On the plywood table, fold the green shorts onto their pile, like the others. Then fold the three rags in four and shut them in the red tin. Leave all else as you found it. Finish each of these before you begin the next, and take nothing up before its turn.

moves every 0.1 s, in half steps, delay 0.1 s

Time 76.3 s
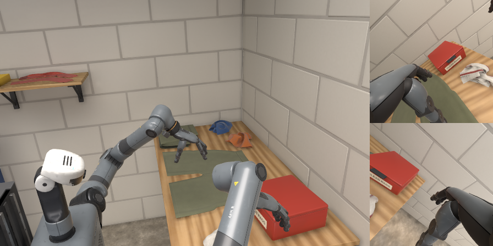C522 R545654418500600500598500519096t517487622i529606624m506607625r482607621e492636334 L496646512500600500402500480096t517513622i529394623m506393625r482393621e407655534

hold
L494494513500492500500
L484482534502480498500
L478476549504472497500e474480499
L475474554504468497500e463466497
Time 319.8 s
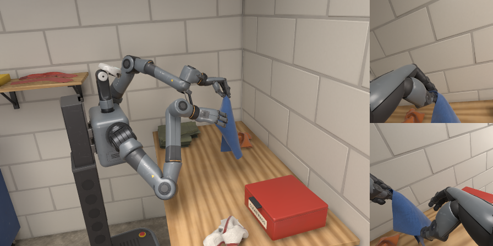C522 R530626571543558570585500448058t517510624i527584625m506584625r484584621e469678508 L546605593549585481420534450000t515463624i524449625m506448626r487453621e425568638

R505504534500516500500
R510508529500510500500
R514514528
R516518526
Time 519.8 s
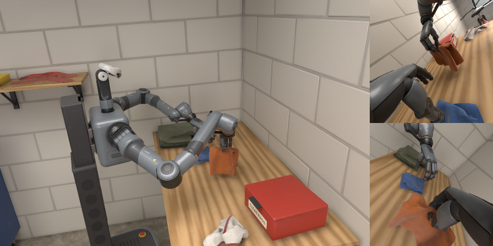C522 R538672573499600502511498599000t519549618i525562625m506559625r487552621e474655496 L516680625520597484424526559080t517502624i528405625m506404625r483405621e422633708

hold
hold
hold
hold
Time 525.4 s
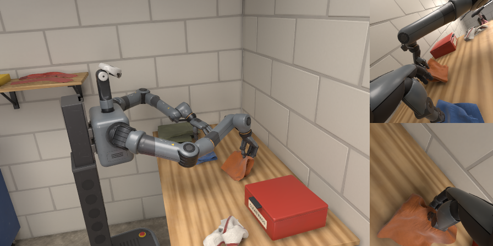C522 R567692588466593486586537535000t519549618i525562625m506558625r487552621e493652530 L516680625520597484424526559080t517502624i528405625m506404625r483405621e422633708

hold
hold
hold
R517516508
R536534515
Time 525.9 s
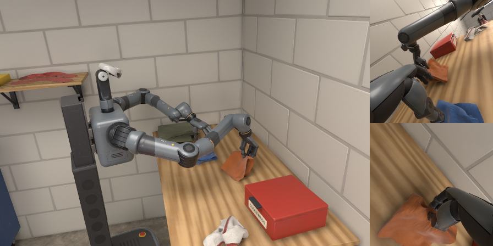C522 R568693588466593486586537535000t519549618i525562625m506558625r487552621e493652531 L516680625520597484424526559080t517502624i528405625m506404625r483405621e422633708

R543542520500500498500
R543540518501500496500
R538536515503500494500
R534530514503500492500
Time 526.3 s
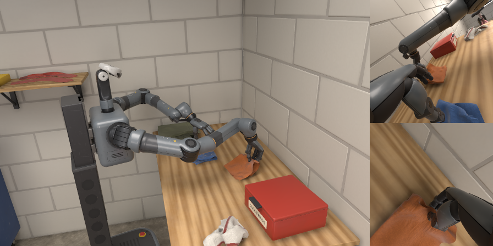C522 R577701592467594487587535535000t519549618i525562625m506558625r487552621e494651543 L516680625520597484424526559080t517502624i528405625m506404625r483405621e422633708

R530530514503500490500
R528528512503500490500
R519518508
R508504503502500498500
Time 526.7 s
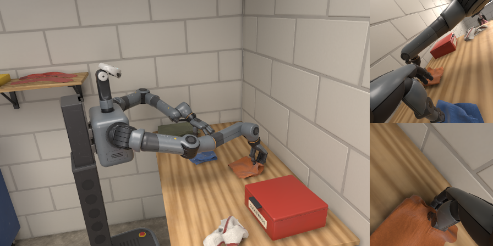C522 R583707594473595488589530536000t519549618i525562625m506558625r487552621e494651550 L516680625520597484424526559080t517502624i528405625m506404625r483405621e422633708

hold
hold
R508500503503500492500
R519502508506500485500
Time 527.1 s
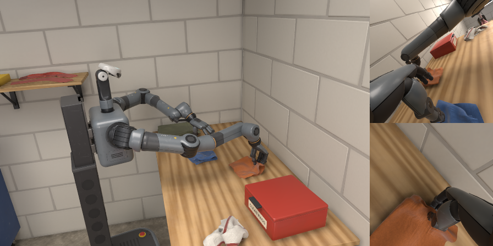C522 R584707595475596490589527536000t519549618i525562625m506558625r487552621e494652550 L516680625520597484424526559080t517502624i528405625m506404625r483405621e422633708

R523500509508500483500
R519500509506500485500
R511500505505500489500
hold
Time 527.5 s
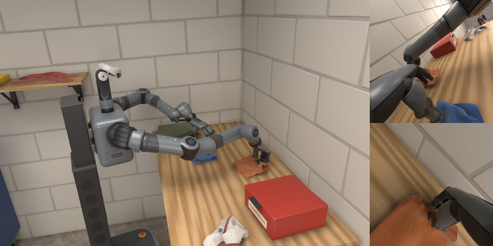C522 R588707596485599494591516537000t519549618i525562625m506558625r487552621e494654548 L516680625520597484424526559080t517502624i528405625m506404625r483405621e422633708

hold
hold
R502498502i498474489
R504498501t501511494i499483493m500495496r499507501
R504496501500500498500t499485503i500503498m500510499r499515501
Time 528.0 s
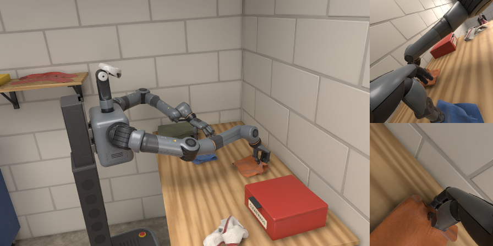C522 R589707596486599494592515537000t519549618i525562625m506558625r487552621e494654548 L516680625520597484424526559080t517502624i528405625m506404625r483405621e422633708

R502496502501500496500t498467505i502516499m500520499r498526500
R504496501503500494500t498463505i502519499m500520500r498519499
R504496501503500494500m500514500
R504492503503500492500t500490500i501506500r499506499e502500482
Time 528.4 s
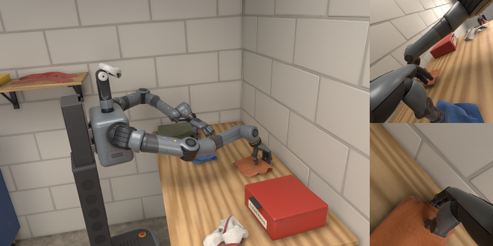C522 R590706597489599495592512538043t517518623i526578624m506577624r485576621e493654546 L516680625520597484424526559080t517502624i528405625m506404625r483405621e422633708

R504490501503500492500
R504486501505500491500t500501500
R502480500505500491500i500499500
R502472500503500492500
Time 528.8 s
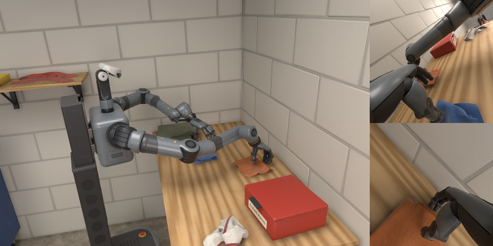C522 R591704598496600498592505538052t517513623i527581624m506581624r484580621e493655542 L516680625520597484424526559080t517502624i528405625m506404625r483405621e422633708

R498466498503502492500
R491456493503502494500
R480448485503504496500m500499500
R467442468501504496500
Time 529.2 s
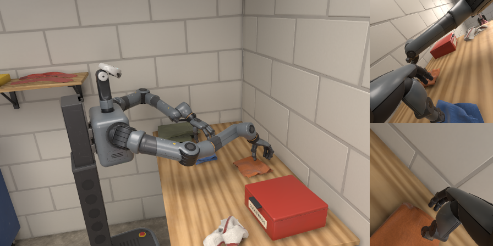C522 R590695597501600500593499537051t517513623i527580624m506581624r484580621e493655534 L516680625520597484424526559080t517502624i528405625m506404625r483405621e422633708

R456442455501504496500
R448446444502506498500
R448454440502508498500
R464474460
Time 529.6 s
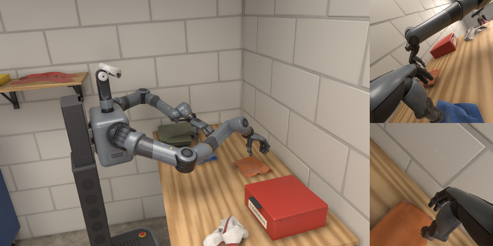C522 R580683587505600502594495533050t517513623i527580624m506580624r484580621e488654517 L516680625520597484424526559080t517502624i528405625m506404625r483405621e422633708

hold
R500500500
hold
hold
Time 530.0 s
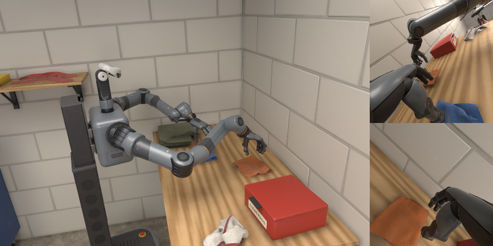C522 R577681584505600502595495531050t517513623i527580624m506580624r484580621e487654514 L516680625520597484424526559080t517502624i528405625m506404625r483405621e422633708

hold
hold
R500500500
hold
hold
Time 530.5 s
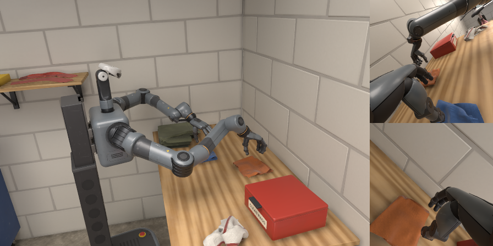C522 R577681584505600502595495531050t517513623i527580624m506580624r484580621e487654515 L516680625520597484424526559080t517502624i528405625m506404625r483405621e422633708

R468480474500498498500e482486458
R439462450500494498500
R425454437502492498500
R425456437502490498500
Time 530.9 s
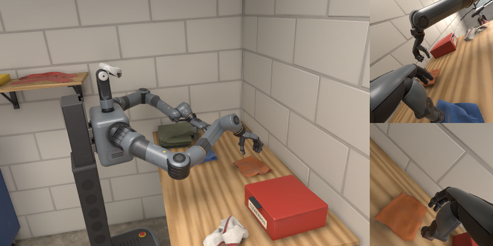C522 R567675575507600502594493534050t517513623i527580624m506580624r484580621e480650502 L516680625520597484424526559080t517502624i528405625m506404625r483405621e422632708

R427456439502490498500
R428460441500490498500
R434470444500492500500e430442433
R442480447500492500500e428422441 Le502498500
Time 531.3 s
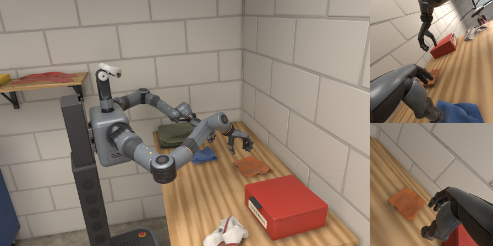C522 R552667563509600504591490540050t517513623i527580624m506580624r484580621e466640485 L516680625520597484424526559080t517502624i528405625m506404625r483405621e422632708

R449488452500492500500
R452494460500490500500e436476462
R454494460502490500500e447534469
R455494454502492500500
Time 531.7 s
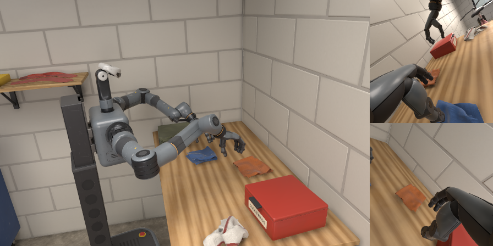C522 R542665554510599505588489546050t517513623i527580624m506580624r484580621e452635477 L516680625520597484424526559080t517502624i528405625m506404625r483405621e422632708

R448494442500492498500
R434492432500490498500
R427492425502490498500
R429492425502488498500
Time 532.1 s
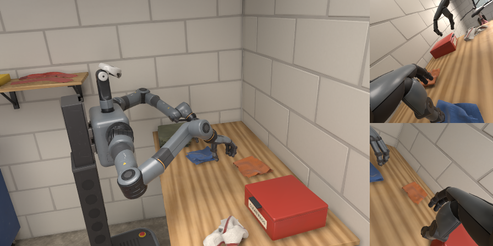C522 R529663540512599507584486552050t517513623i527580624m506580624r484580621e436653474 L516680625520597484424526559080t517502624i528405625m506404625r483405621e422632708

R453496448
R481498478
hold
hold
